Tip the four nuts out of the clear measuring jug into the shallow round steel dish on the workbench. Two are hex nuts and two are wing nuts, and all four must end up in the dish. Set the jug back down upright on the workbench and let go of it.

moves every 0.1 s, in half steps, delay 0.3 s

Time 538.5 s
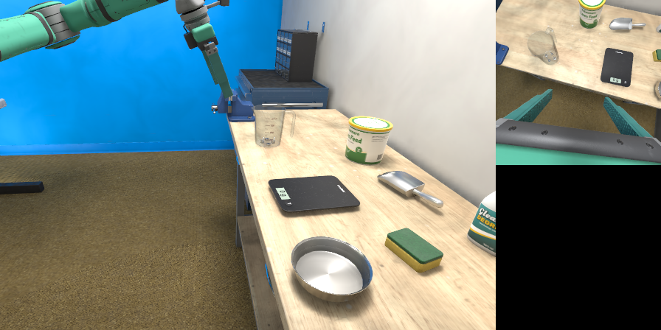C526 R486549471536591518531506405128e369512473

R532540594506482483500e499544502
R533542593506480483500e504546500
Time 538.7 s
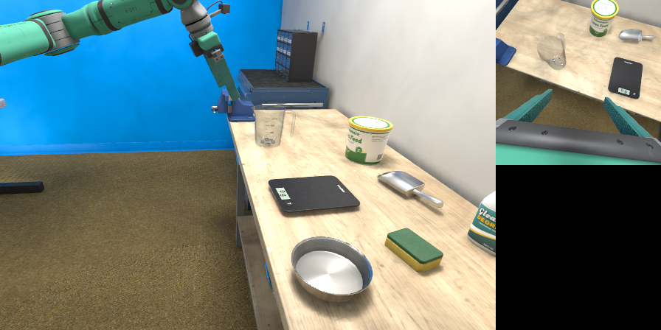C526 R490554481541589522539505408128e368517473

R536544592508480481500e508548498
R538546589508482481500e513548499
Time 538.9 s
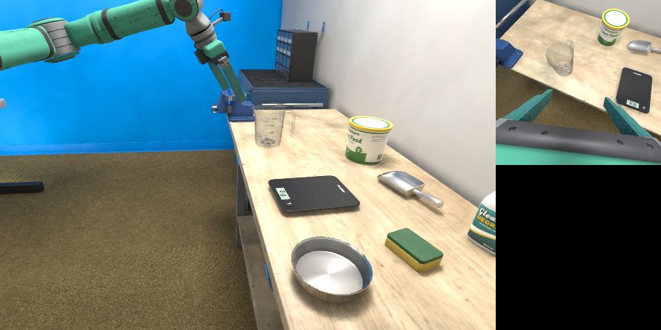C526 R493558492545586526545504411128e368522473

R534544579505484484500
R531540566503488488500
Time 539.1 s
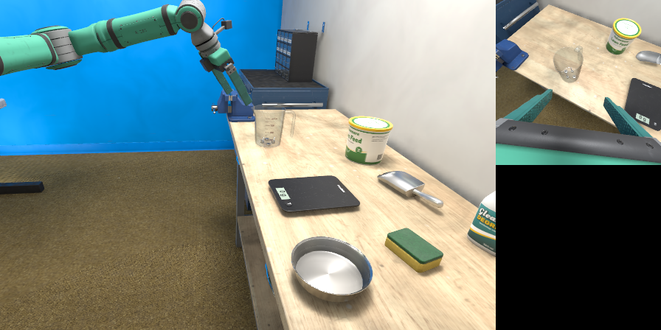C526 R497563502548582531552503414128e369527473

R526532548503494492500
R518524531
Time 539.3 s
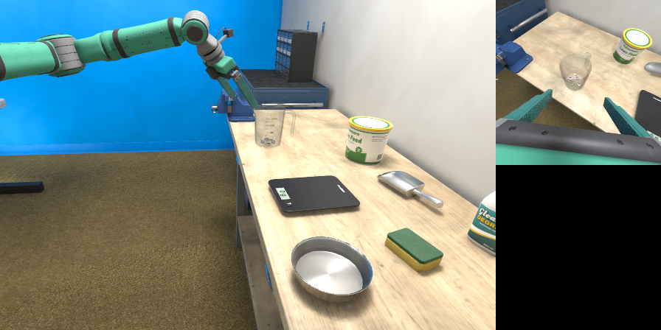C526 R501568511550579536557501418128e371532473

R511512517503498499500
hold
